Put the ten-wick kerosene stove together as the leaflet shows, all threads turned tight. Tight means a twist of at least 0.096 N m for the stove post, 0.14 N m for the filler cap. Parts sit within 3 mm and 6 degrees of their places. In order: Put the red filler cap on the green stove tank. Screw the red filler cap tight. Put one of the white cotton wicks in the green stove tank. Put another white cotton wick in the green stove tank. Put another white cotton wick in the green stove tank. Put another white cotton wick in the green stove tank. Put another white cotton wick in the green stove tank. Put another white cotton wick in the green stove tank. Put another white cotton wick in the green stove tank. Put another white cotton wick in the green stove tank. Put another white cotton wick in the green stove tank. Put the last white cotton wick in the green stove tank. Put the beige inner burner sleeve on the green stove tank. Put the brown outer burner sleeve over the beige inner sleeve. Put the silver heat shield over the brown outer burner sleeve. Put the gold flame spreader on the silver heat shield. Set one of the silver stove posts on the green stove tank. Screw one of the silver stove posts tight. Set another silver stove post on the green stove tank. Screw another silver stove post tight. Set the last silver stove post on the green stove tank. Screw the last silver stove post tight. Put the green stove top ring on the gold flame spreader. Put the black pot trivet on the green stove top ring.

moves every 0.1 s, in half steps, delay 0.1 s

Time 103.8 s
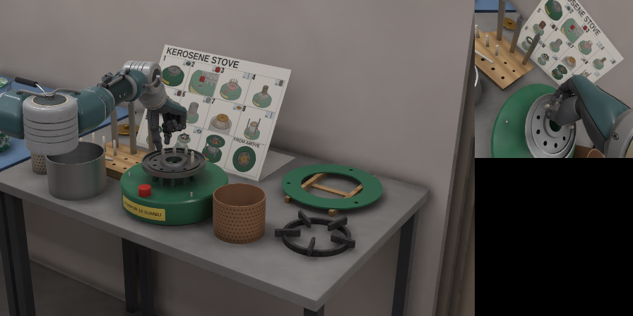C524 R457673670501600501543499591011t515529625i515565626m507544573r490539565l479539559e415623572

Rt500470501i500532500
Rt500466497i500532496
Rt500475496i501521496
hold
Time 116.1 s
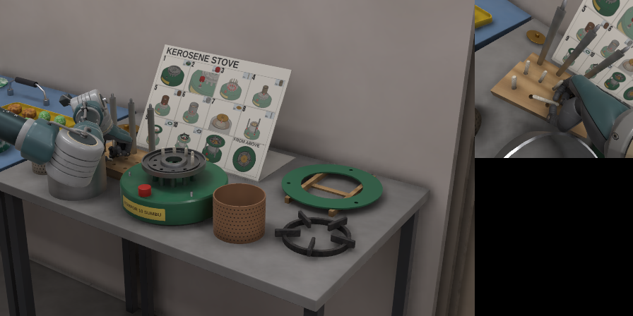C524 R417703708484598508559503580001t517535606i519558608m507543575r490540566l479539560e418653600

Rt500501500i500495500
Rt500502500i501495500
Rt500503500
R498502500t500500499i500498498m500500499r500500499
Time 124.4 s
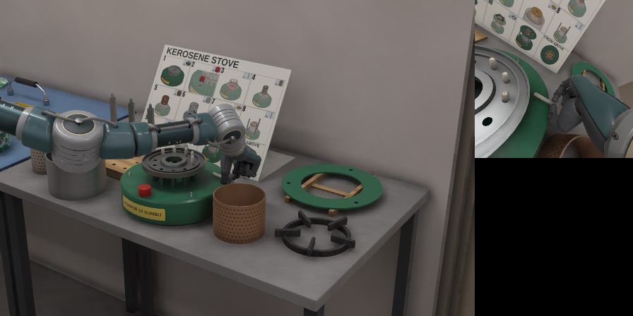C524 R498694656484598507554503584000t518536606i519554608m507544564r489542557l478541552e421642595

hold
hold
hold
hold
Rt501503499i500497499
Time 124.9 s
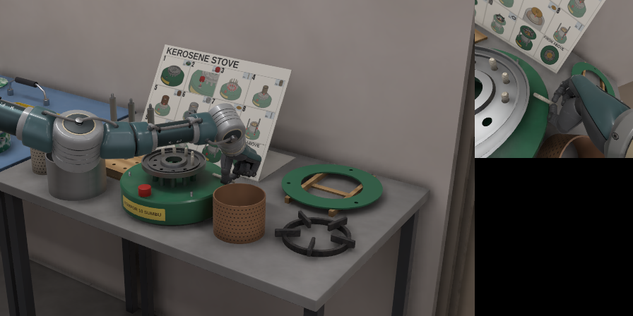C524 R498694656484599507554503584000t518536606i519554608m507544564r489542557l478541552e421642595

Rt500501500i500499500
Rt500499500i500501500
hold
Rt500498500i500502500
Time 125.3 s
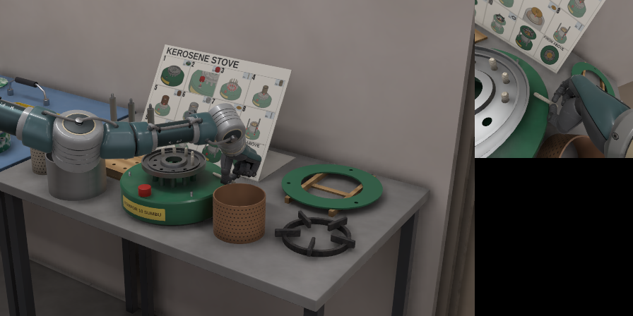C524 R498694656484599507554503584000t518535606i519555609m507544564r489542557l478541552e421642595

R496498500t500497500i500503500
Rt500493500i499509499m500499503r500500502l500500502
Rt500494501i499509499m500500506l500500503
Rt500497501m500500506r500499506l500499503
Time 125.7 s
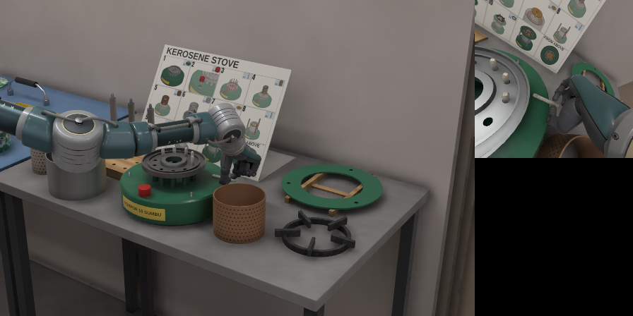C524 R498694656484599507554503584009t518529606i518563608m507544567r490542559l478541554e421642595

Ri499502500m500500506l501497504
Rr500501503l501498503
Rm500500503r500500502l501499503
Rr500500502
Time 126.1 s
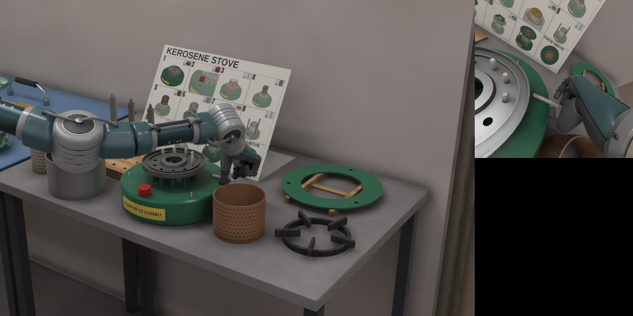C524 R498694656484599507554503584010t518529607i518565608m507544574r490541565l479539559e421642595

hold
Rr500499501
hold
R498502498498500496500
R498502498496500490500l500500501
R498502496493500484500
R500504496491500480500
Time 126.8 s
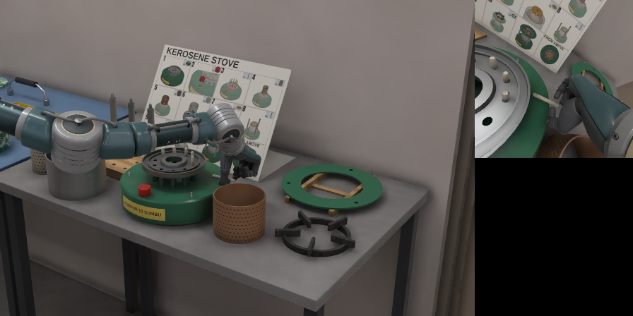C524 R498694656489599505554502584011t518529607i518565608m507544574r490540566l479539559e420641592

R500506498493500484500
R498506498496500490500
R496504498498500494500
hold
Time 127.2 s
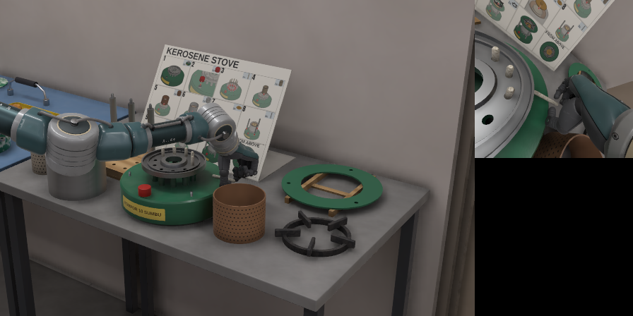C524 R499695655499600500554500584010t517529606i518565608m507544574r490540566l478539560e419641588

R498502500
R498502500
hold
hold
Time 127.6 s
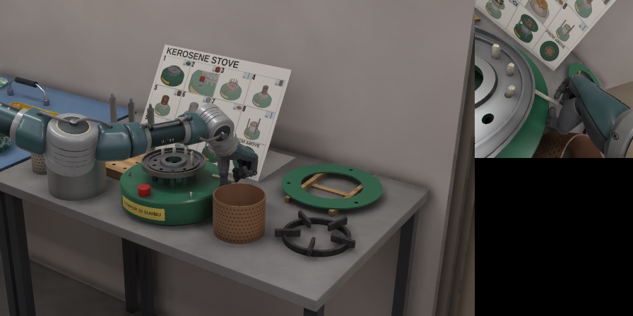C524 R499696655500600500554500584010t517530606i518565608m507544574r490540566l478539560e419641588

hold
hold
R498502500t500499500
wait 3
Rt500505500i500495500
hold
